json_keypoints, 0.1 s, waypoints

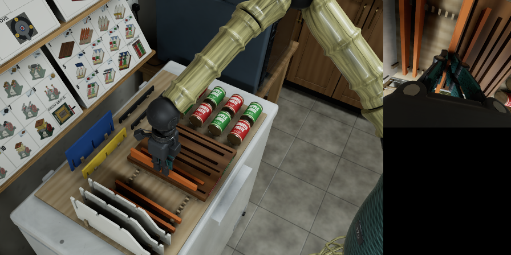R 741 -155 960, 2 0 -100, -39 -92 -1, 9. Camera 600 485 1884, 6 -66 -75, -99 -14 4
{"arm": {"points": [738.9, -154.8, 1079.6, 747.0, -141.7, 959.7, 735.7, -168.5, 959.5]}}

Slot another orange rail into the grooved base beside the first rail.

{"arm": {"points": [714.6, -219.8, 1082.0, 718.8, -211.2, 961.9, 710.9, -229.8, 962.0]}}
